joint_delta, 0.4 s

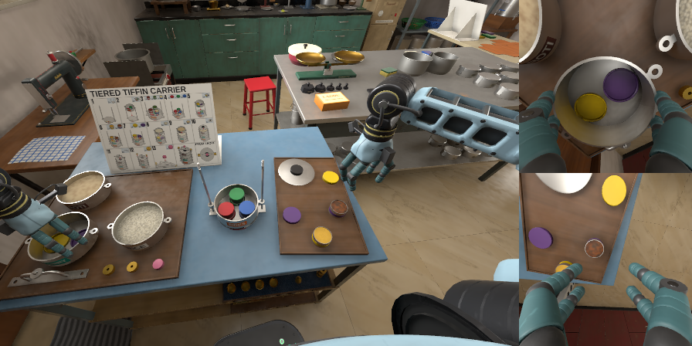R joints 107 80 -104 114 -87 98 -58, 395 -371 177, -10 -8 -99, 3 -100 7, 62, tips 18 -39 131, 19 39 131, -19 38 131, -19 -39 131. L joints 80 68 -91 82 -92 79 -121, 494 437 69, 0 0 -100, -70 -71 0, 112, tips 19 71 128, 19 -73 127, -19 -73 127, -19 72 127. Torso joints 664. Base. Head -15 48. Camera 130 -19 582, 64 -17 -75, -26 -97 0

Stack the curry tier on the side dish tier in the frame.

R501500501500501502500500t500500500i500500501m500500500r500500500 L619499509569530624562500t499473507i500543508m500542507r500457507 T499 B500500500
